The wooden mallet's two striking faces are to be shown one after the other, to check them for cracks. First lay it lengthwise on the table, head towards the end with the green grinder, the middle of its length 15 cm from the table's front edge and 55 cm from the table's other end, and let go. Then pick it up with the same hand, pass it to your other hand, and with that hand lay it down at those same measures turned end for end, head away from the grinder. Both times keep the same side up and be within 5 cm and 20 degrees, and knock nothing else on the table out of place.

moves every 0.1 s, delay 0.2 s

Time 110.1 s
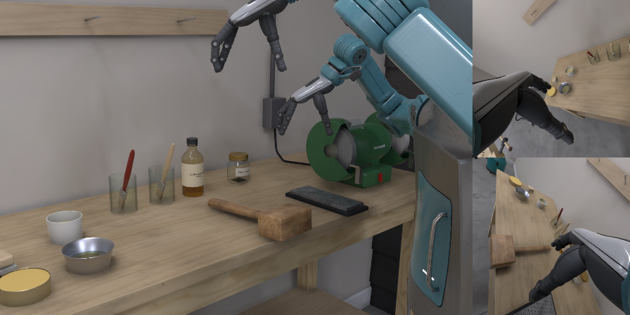C514 R543560563500600500400500508096t515488623i521606624m504606625e612556598 L507515493500600500600500492096t515512623i521394624m504394625e547492423

hold
R500499500 L500499500
Re498500501 Le501503502
Re496502501 L501499500e502507504
Re494504502 Le503510505
R500499500e494503502 Le503511506
Re493503502 Le504513508
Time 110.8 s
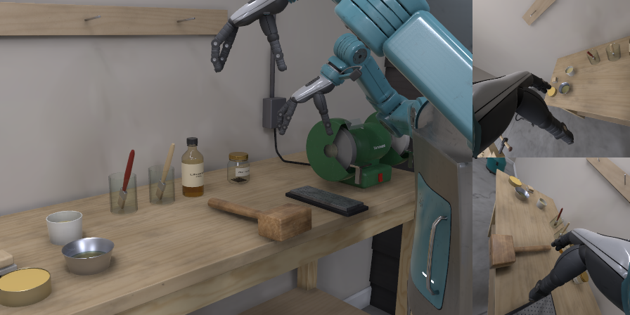C514 R543559563500600500400500509096t515488623i521606624m504606625e611557598 L507515493500600500600500492096t515512623i521394624m504394625e547493424

Re493504502 Le504513508
R500500500e494504501 L500500500e504513508
Re495503501 Le503511508
R500501500e496503501 L500501500e503509506
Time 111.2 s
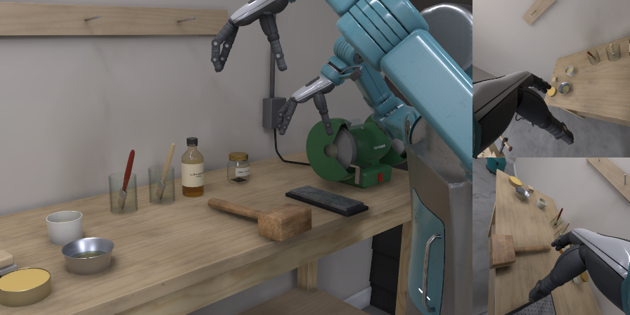C514 R543559563500600500400500508096t515488623i521606624m504606625e608558599 L507515493500600500600500492096t515512623i521394624m504394625e549499427

Re497502500 Le502506504
hold
hold
hold
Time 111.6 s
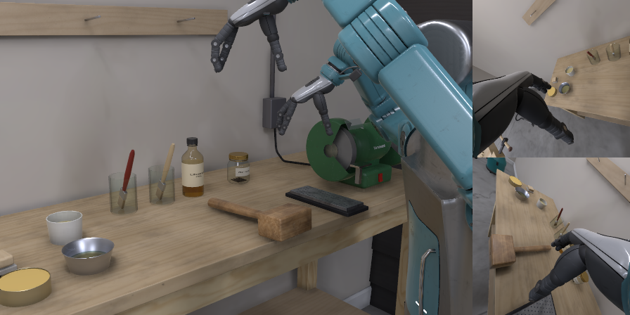C514 R543560563500600500400500508096t515488623i521606624m504606625e607560599 L507515493500600500600500492096t515512623i521394624m504394625e550503430

hold
R494503492501504499500t500501500i500499500m500499500
R489505484502508498500t500503501i500498501
R485506477502512498500t500515504i500491503m500494501
